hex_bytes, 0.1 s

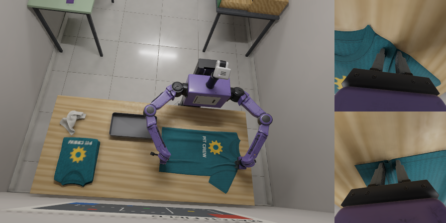R 121 1665 250, 0 100 0, 6 0 100, 32. L 740 1665 215, -1 100 0, -6 0 -100, 32. Base. Camera 2479, 9 92 37, 100 -10 0

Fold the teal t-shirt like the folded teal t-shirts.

8027FB8007F67F77FCB12800800800800800800B0D800800800
